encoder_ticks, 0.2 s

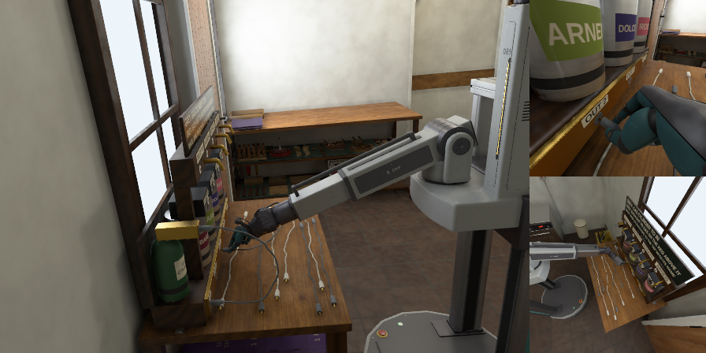R joints -2 69 165 -54 -42 128, 801 -63 47, 59 9 -80, 17 -99 1, 0, tips 19 35 122, 16 59 122, 7 33 70, -8 29 65, -17 31 57. Torso joints 686. Base. Camera 620 1231 798, 2 -94 -34, -100 1 -8
2020,2834,165,1431,1569,3507,0,19,35,122,16,59,122,7,33,70,-8,29,65,-17,31,57,686,0,0,2048

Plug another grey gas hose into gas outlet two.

2019,2836,172,1433,1568,3505,0,22,65,107,22,32,111,7,33,70,-8,28,63,-16,31,58,686,0,0,2048
